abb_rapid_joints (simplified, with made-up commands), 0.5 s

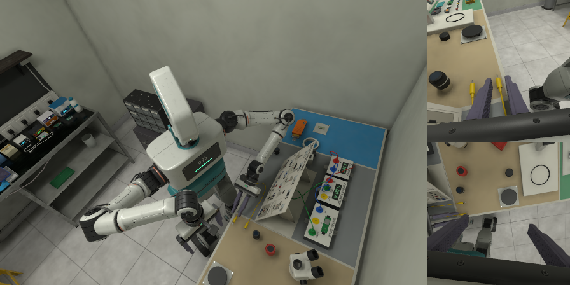R joints 141 41 -111 101 -51 98 -125, 394 -197 378, 0 0 -100, 0 -100 0, 128. L joints 62 61 -110 134 -148 16 17, 279 23 47, 16 -80 -58, -98 -19 0, 28. Torso joints 355. Base. Camera 746 -261 1229, -58 33 -74, 65 74 -18
T_ROB_R: MoveAbsJ [140.6,41.1,-111.3,100.6,-51.4,97.6,-125.0], v10, fine, tool0;
T_ROB_R: g_MoveTo 128.0;
T_ROB_L: MoveAbsJ [61.6,60.8,-110.4,133.8,-148.0,16.3,16.6], v10, fine, tool0;
T_ROB_L: g_MoveTo 27.7;
Set_torso [354.9];
Set_base [0.0,0.0,0.0];

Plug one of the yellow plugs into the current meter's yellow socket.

T_ROB_R: MoveAbsJ [140.8,40.9,-111.2,100.3,-51.3,97.8,-125.1], v10, fine, tool0;
T_ROB_L: MoveAbsJ [45.7,57.8,-99.5,126.3,-148.8,9.9,9.3], v150, fine, tool0;
Set_torso [352.9];
